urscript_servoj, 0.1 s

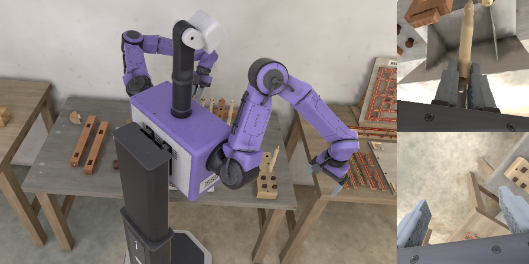R joints 160 -14 -40 126 47 -60 -40, 353 -414 390, 0 0 -100, 0 100 0, 94. L joints 113 66 62 112 83 116 19, 371 264 336, -46 -16 -87, 28 -96 3, 17. Torso joints 832. Base. Camera -478 -581 1276, 52 49 -69, 73 -68 7
servoj([2.8004, -0.2514, -0.6966, 2.2055, 0.8123, -1.0458, -0.7018]) # right
rq_move(0) # right
servoj([1.9800, 1.1523, 1.0754, 1.9506, 1.4503, 2.0310, 0.3240]) # left
rq_move(208) # left
set_torso([0.832])
set_base([0.000, 0.000, 0.0000])

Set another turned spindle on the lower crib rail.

servoj([2.8002, -0.2520, -0.6965, 2.2057, 0.8122, -1.0447, -0.7020]) # right
servoj([2.1788, 1.2683, 0.8687, 1.9910, 1.1359, 2.2847, -0.2451]) # left
rq_move(254) # left
set_base([0.000, 0.000, 0.0002])
